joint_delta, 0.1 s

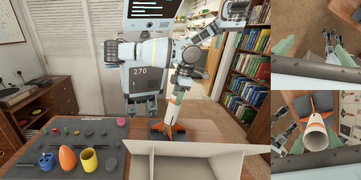R joints 117 2 -97 71 -74 96 -4, 475 16 223, -4 -12 -99, 95 -30 0, 55. L joints 3 118 42 106 -52 109 -145, 317 392 421, 0 0 -100, 0 -100 0, 110. Torso joints 499. Base. Camera 910 -275 521, -87 20 -45, 23 97 -2

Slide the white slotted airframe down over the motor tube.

R496502498504498496502491 B500500500
